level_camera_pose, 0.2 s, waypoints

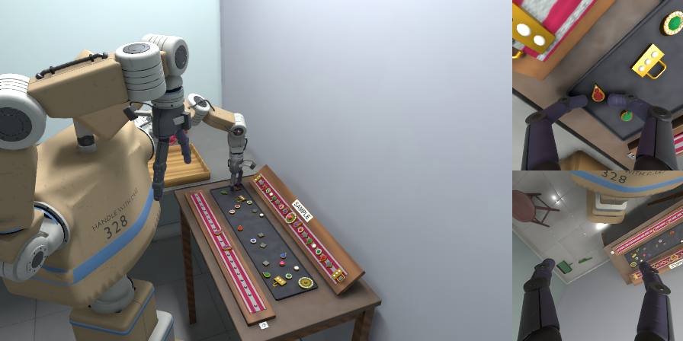R -156 407 712, 0 100 0, 22 0 98, 126, tips 0 -74 146, 0 74 147. L -67 934 1520, 0 100 0, -29 0 -96, 27, tips 0 22 130, 0 -22 131. Base. Camera 947, 1 49 87, 100 -2 0
R461602428500600500522500598126t500500500i500500500 L483734630500600500471500404027t500500500i500500500 B500500500

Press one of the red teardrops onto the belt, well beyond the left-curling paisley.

L483735630500600500471500404016t500494500i500505499
